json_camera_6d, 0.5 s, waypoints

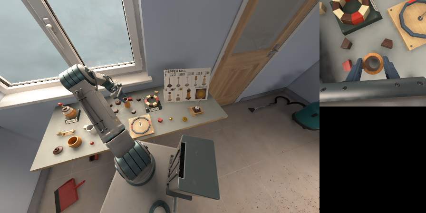R -294 -61 909, 50 56 66, -7 78 -62, 45. Base. Head -78 52. Camera 791, 0 -62 -78
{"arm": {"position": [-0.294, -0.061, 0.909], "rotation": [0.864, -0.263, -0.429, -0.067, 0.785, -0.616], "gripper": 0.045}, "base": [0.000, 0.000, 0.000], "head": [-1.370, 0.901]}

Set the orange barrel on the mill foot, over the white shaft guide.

{"arm": {"position": [-0.184, -0.097, 0.848], "rotation": [0.864, -0.250, -0.438, -0.084, 0.785, -0.614], "gripper": 0.035}, "base": [0.000, 0.000, -0.001], "head": [-1.363, 0.901]}
